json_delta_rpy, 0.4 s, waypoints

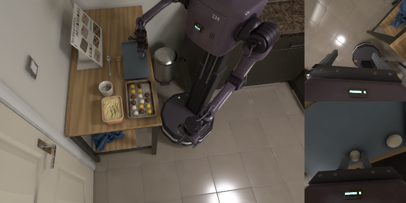R 141 -469 824, 0 0 -100, -81 -58 0, 36. L 423 239 912, 0 0 -100, 0 -100 0, 110. Base. Camera 824 379 2014, -33 -36 -87, -74 68 1

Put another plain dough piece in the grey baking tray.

{"right": {"position": {"x": 0.3, "y": -0.3, "z": -0.2}, "rotation": {"roll": -0.2, "pitch": 0.1, "yaw": 0.0}, "grip": 0.29}, "left": {"position": {"x": 0.2, "y": -0.3, "z": -0.1}}}
